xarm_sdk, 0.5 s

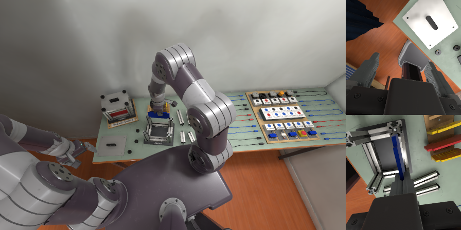R 411 -116 191, 0 1 -100, 89 -46 0, 5. L 311 322 216, 1 1 -100, 25 -97 0, 94. Base. Camera 4 -25 889, 45 -20 -87, -39 -92 0
right.set_servo_cartesian([411.0, -116.1, 190.9, -179.7, -0.2, 62.8])
right.set_gripper_position(47)
left.set_servo_cartesian([311.1, 321.8, 216.2, -179.8, -0.4, 14.4])
left.set_gripper_position(850)
base.move(0.0, 0.0, 0.0)

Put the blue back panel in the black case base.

right.set_servo_cartesian([409.5, -116.9, 186.6, -179.8, -0.1, 62.7])
right.set_gripper_position(0)
left.set_servo_cartesian([310.1, 321.8, 216.4, -179.8, -0.5, 14.4])
base.move(0.1, 0.1, 0.0)
